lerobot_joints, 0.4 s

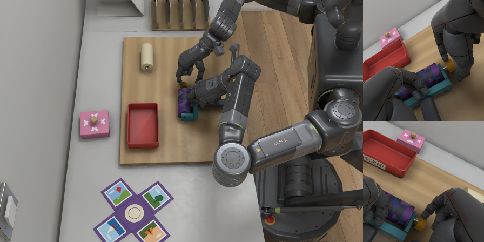R joints 90 31 -78 114 -123 77 -103, 491 -3 65, -10 23 -97, 98 18 -6, 22, tips 15 24 124, 15 78 126, 6 43 74, -10 40 66, -22 39 59. L joints 94 34 -82 131 54 -98 105, 431 64 64, -1 -17 -99, -98 -19 4, 53, tips 13 -10 124, 24 -78 125, 7 -76 123, -10 -41 64, -21 -39 57. Torso joints 179. Camera 426 935 1160, 5 -57 -82, -99 -15 4
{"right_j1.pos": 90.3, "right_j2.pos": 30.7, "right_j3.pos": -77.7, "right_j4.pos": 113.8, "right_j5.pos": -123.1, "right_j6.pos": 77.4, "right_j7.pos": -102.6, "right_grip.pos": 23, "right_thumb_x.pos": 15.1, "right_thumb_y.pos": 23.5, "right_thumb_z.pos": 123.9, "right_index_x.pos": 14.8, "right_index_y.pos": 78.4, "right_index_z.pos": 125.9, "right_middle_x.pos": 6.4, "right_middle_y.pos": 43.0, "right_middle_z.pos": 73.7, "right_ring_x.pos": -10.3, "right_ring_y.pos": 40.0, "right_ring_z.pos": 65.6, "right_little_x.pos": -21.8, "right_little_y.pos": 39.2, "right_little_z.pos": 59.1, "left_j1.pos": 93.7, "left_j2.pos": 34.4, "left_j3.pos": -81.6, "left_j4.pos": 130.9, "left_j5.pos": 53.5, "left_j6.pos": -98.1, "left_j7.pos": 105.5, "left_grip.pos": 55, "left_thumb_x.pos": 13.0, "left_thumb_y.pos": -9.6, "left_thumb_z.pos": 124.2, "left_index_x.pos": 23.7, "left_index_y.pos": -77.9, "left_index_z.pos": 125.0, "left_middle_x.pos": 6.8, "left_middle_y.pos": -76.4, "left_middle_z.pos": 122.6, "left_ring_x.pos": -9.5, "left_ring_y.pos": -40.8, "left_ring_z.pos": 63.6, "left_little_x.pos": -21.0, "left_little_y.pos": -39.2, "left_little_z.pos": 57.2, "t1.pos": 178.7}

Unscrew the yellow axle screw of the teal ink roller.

{"right_j1.pos": 91.5, "right_j2.pos": 24.2, "right_j3.pos": -77.3, "right_j4.pos": 95.1, "right_j5.pos": -113.5, "right_j6.pos": 76.2, "right_j7.pos": -114.1, "right_grip.pos": 19, "right_thumb_x.pos": 15.2, "right_thumb_y.pos": 23.1, "right_thumb_z.pos": 124.0, "right_index_x.pos": 15.5, "right_index_y.pos": 69.6, "right_index_z.pos": 125.4, "right_middle_x.pos": 6.4, "right_middle_y.pos": 43.0, "right_middle_z.pos": 72.9, "right_ring_x.pos": -10.4, "right_ring_y.pos": 40.1, "right_ring_z.pos": 65.8, "right_little_x.pos": -21.6, "right_little_y.pos": 39.1, "right_little_z.pos": 59.1, "left_j1.pos": 92.4, "left_j2.pos": 34.5, "left_j3.pos": -82.9, "left_j4.pos": 130.9, "left_j5.pos": 52.1, "left_j6.pos": -97.7, "left_j7.pos": 106.1, "left_grip.pos": 38, "left_thumb_x.pos": 15.1, "left_thumb_y.pos": -16.9, "left_thumb_z.pos": 124.1, "left_index_x.pos": 23.7, "left_index_y.pos": -79.1, "left_index_z.pos": 125.0, "left_middle_x.pos": 5.8, "left_middle_y.pos": -78.7, "left_middle_z.pos": 124.6, "left_ring_x.pos": -10.5, "left_ring_y.pos": -40.8, "left_ring_z.pos": 60.6, "left_little_x.pos": -21.0, "left_little_y.pos": -40.2, "left_little_z.pos": 55.2, "t1.pos": 177.7}
